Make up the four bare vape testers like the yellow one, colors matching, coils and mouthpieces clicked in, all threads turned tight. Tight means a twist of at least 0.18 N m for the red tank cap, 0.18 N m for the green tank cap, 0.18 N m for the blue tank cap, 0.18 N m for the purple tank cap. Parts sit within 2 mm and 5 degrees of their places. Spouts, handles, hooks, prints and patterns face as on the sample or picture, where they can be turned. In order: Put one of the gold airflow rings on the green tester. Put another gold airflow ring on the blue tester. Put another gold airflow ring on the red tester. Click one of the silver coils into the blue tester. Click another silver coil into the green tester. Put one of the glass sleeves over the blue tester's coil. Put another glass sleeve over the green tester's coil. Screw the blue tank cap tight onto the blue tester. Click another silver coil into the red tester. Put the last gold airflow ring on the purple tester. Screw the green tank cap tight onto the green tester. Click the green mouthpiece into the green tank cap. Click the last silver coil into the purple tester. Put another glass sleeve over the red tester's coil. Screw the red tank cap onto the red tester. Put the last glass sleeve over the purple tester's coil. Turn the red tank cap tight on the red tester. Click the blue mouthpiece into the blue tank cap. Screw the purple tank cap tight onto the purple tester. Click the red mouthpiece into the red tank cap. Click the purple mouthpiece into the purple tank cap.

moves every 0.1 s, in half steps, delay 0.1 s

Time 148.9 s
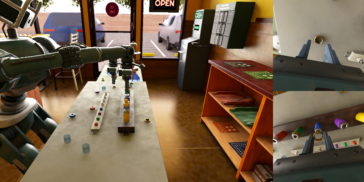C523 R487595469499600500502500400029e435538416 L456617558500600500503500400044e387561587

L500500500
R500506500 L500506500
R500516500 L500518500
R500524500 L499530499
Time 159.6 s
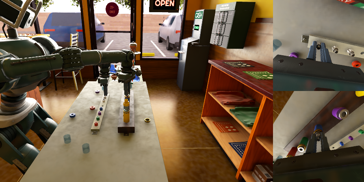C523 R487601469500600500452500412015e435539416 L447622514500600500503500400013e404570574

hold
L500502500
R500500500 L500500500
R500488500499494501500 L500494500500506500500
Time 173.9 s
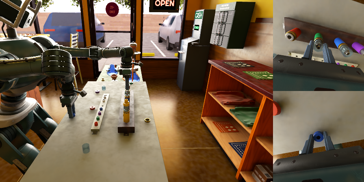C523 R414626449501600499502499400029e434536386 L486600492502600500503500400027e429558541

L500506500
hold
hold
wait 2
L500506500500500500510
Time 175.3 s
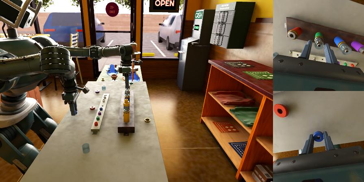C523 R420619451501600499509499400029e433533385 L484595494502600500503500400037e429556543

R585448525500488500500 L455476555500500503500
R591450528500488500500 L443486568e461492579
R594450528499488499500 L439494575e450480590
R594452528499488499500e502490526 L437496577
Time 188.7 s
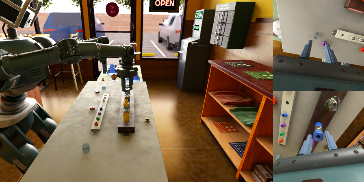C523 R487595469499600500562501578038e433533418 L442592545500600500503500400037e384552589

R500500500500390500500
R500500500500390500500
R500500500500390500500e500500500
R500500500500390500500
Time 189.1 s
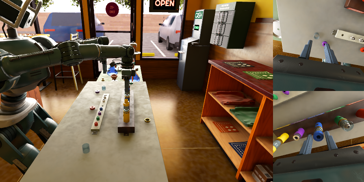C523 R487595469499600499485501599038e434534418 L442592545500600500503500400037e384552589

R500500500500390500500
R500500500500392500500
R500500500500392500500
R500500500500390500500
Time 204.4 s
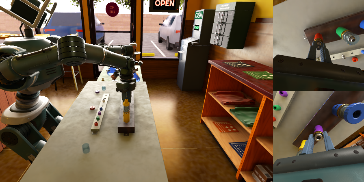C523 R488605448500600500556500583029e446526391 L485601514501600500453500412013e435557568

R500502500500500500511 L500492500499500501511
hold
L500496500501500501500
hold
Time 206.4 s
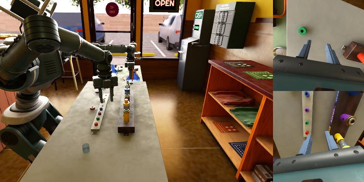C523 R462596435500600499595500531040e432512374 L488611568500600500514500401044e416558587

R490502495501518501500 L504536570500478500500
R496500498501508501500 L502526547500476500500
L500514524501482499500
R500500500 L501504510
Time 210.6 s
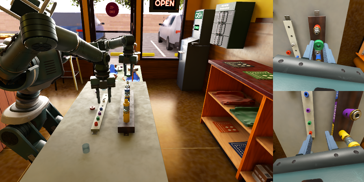C523 R461597435500600500597500523040e432511373 L486585503500600500598500482027e440546560

L497514429500466500500e522494453
L498526456500466500500e511506474
L499526482499470499500
L502516496499482499500
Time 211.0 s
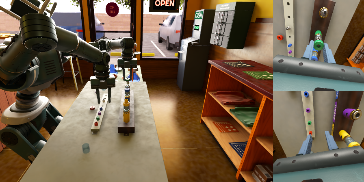C523 R461597435500600500597501523040e431512373 L486589492500600500600500507027e444546553

L500506500
hold
L500500500
hold
L500506500
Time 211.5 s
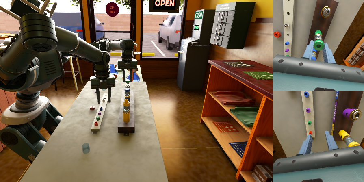C523 R461596435500600500597500523040e431511373 L486590492500600500600500509027e444547553

L499514499501500501500
L499518499
L500516497
L501514499
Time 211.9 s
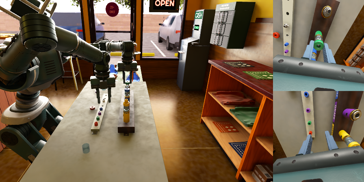C523 R461596435500600500597500523040e431511373 L486593492500600501600500509027e444548553

L500512500
L500510500
L500508500501506499500
L500508500500544500500
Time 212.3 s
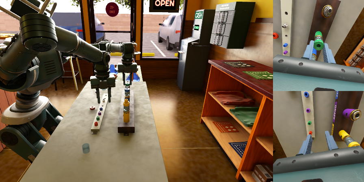C523 R461596435500600500597500523040e431511373 L486595492500600501600500508027e444549553

L499508501501586501500
L499508501501604501500
L499508501500608503500e498498504
L501508501500610503500e500496503
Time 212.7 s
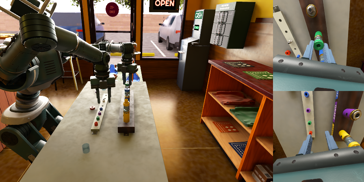C523 R461596435500600500597500523040e431511373 L485595492500600501581500442027e444549553

L501508501500610503500e499500501
L501508501500608503500e500504503
L501508501500608503500e499502501
L501506501500610503500e500502500
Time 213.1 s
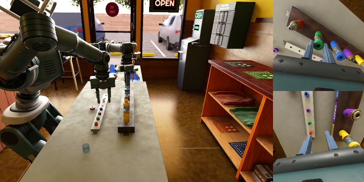C523 R461596435500600500597500523040e432511373 L485595492501600500515500401027e443549554

L501506501500610503500
L503506500501608501500
L503506500501608501500
L503506500501610501500e501500499
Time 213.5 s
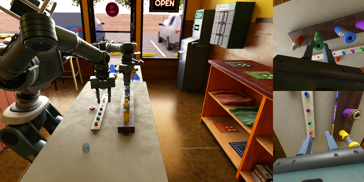C523 R461596435500600500597500523040e432511373 L485595492500600500439500421027e443550554

L503506500500610500500
L503506500500608500500
L501506499501608501500e501500499
L503506497500610500500
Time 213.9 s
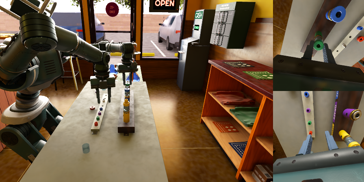C523 R461596435500600500597500523040e432511373 L486595492500600499401500489027e443549554

L503506497500610500500
L503506497500610500500e503500497
L501506499500610500500
L501506499500608500500
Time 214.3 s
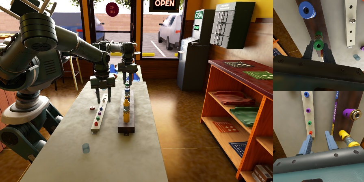C523 R461596435500600500597500523040e432511373 L486595492500600499424500565027e443549554

L500506497500608500500e503500497
L500506497500610500500
L500506497500610500500
L500506497500610500500e503500497
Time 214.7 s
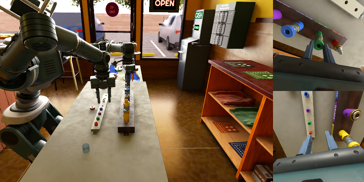C523 R461596435500600500597500523040e432511373 L486595492500600499494501600027e443549553

L500506497500610500500
L499506499500610500500
L499506499500602500500
L499506499500564500500e501498501
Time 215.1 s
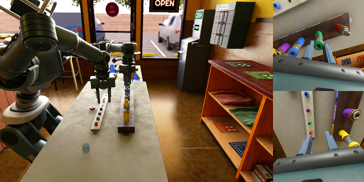C523 R461596435500600500597500523040e432511373 L486595492500600500566501575027e444549553

L500506500500524500500
hold
hold
L500504500500496500510
L500502500500484500500
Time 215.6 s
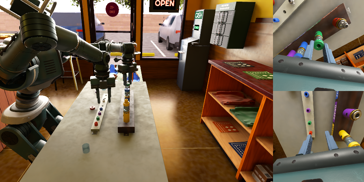C523 R461596435500600500597500523040e432511373 L486595492500600500573501568027e444549553

L500500500500448500500
L499498501500410500500
L499498501500392500500e501498501
L501500501501390499500
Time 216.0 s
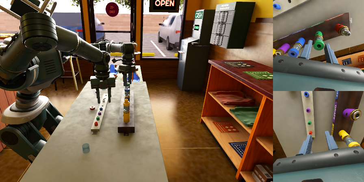C523 R461596435500600500597500523040e432511373 L486595492499600500534501594037e443549553

L500500500501390499500
Re499500501 L499500499500388500500e500498500
L500500500500388500500
L501500501500388500500
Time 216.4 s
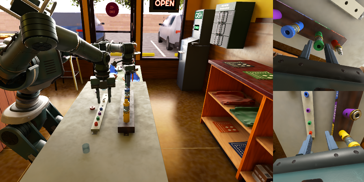C523 R461597435500600500597500523040e432511373 L486595492500600500454500589037e443549553

L500500500500388500500e501500499
L500500500500388500500
L500500500500388500500
L500500500500390500500e501498501
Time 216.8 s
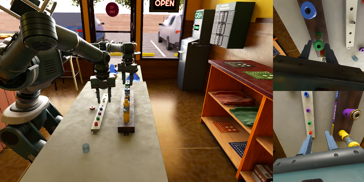C523 R461596435500600500597500523040e432511374 L486595492500600500403500525037e443549553

L500500500500390500500
L500500500500388500500
L500500500500388500500e501498501
L500500500500388500500
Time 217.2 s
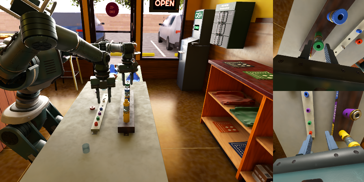C523 R461596435500600500597500523040e432510374 L486595492500600500416500445037e443549553

L500500500500388500500
L500502500500388500500e501500499
L500500500500390500500
L500500500500390500500
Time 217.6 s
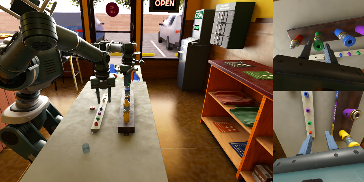C523 R461597435500600500597500523040e432510374 L486595492500600500485500401037e443549553

L500500500500388500500e501498501
L500500500500388500500
L500500500500388500500
L500500500500388500500e501500501
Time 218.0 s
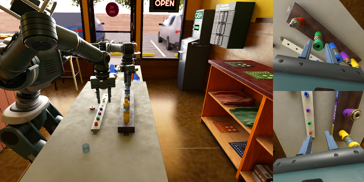C523 R461596435500600500597500523040e432511374 L486595492500600500563500422037e443549553

L500500500500388500500
L500500500500388500500
L500500500500390500500e501498501
R500502500500498500491 L500500500500398500484
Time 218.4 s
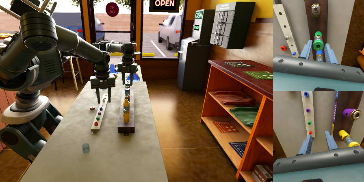C523 R461596435500600500597500523040e432511374 L486595492500600500600500494037e443549553

R497506500500490500500 L500500500500438500500
R493512501500480500500 L500500500500490500500
R487524504500474500500 L500500500501548499500
R480536505500472500500 L500500500501592499500
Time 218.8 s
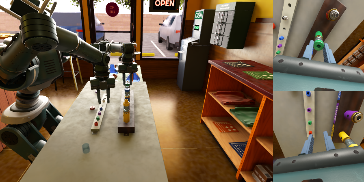C523 R460598435500600500594500533031e433512373 L486595492499600500597501524028e443549553

R473548506500474500500 L500500500500610500500e500496500
R469554507500474500500 L501500499500610500490
R470550506500474500500e518534502 L501500499500610500500
R477540505500474500500e517540495 L501500499500612500500
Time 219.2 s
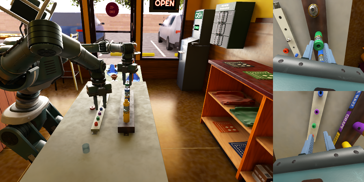C523 R454609436500600499586501551031e436518375 L486595492500600500585500447028e443549553

R484528504500474500500e513530496 L501500499500612500500
R490518501500476500500 L501500499499612501500
R496508501500484500500 L501500499499612501500
L501500499500612500500e499496499
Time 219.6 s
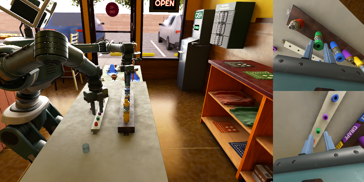C523 R451615437500600499575501566031e438522374 L486595492500600500518500402028e443549553

L501500499500610500500
L501500499500610500500
L501500499500612500500
L501500499500612500500e499494499
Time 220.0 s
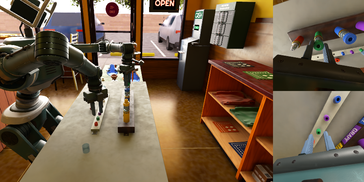C523 R451615437500600499574501567031e438522374 L486595492500600500439500420028e443549553

L501500499500612500500
L501500499500612500500
L501500499500612500500
L501500499500612500500
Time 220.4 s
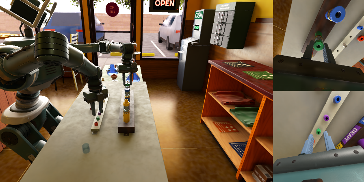C523 R451614437500600499574501567031e438522374 L486595492500600500400500492028e443549553

L501500499500612500500e502496496
L501500499500610500500
L501500499500610500500
L501500499500612500500
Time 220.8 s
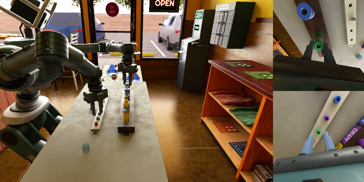C523 R451614437500600499574501567031e438522374 L486595492500600500427500568028e443549554

L501500499500612500500e502496496
L501500499501612501500
L501500499500612500500
L500500500500612500500
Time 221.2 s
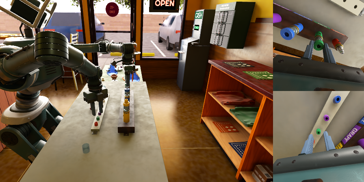C523 R451614437500600499574501567031e438522374 L486595492500600499501501600028e443549554

L500500500500610500500e500498500
L500500500500604500500
L500500500500566500500
L500500500500524500500
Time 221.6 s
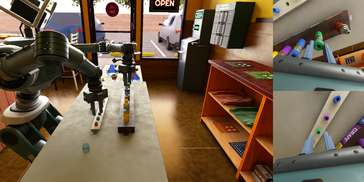C523 R451614437500600499574501567031e438522374 L486595492500600499571501571028e443549554

hold
hold
L500500500500496500510
L501500499500484500509
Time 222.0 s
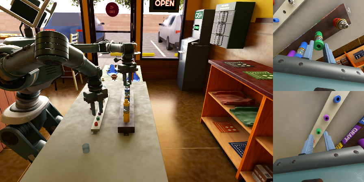C523 R451615437500600499574501567031e438522374 L486595492500600499573501568030e443549554

L501500499500446500500
L500502500500410500500e501496501
L499502501500394500500
L500500500500390500500
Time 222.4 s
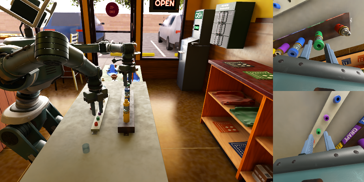C523 R451614437500600499574501567031e438522374 L486595492500600499534501594037e443549554

L500500500501388501500e501500499
L500500500501388501500
L500500500500388500500
L500500500500388500500e501498501
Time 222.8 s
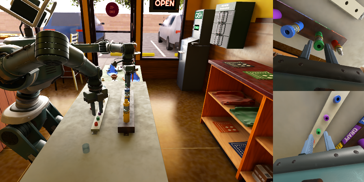C523 R451615437500600499574501567031e438522374 L486595492500600500453500588037e443550553

L500500500500388500500
L500498500500388500500
L500500500500388500500e501498501
L500500500500390500500
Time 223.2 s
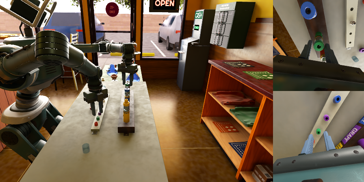C523 R451615437500600499574501567031e438522374 L486595492500600499403500525037e443549553

L500500500500390500500
L500500500500388500500
L500500500500388500500e501498499
L500500500500388500500
